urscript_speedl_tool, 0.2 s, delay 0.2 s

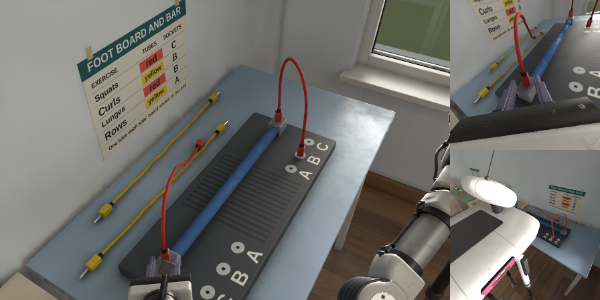R -125 744 466, -8 38 92, 100 -1 9, 36. Base. Camera 855, 0 68 73, 100 0 0

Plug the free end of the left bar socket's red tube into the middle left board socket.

speedl(in_tool([0.067, 0.152, 0.023, -0.24, -0.23, 0.41]), a=5)
rq_move(172)
set_base([0.000, 0.000, 0.00])
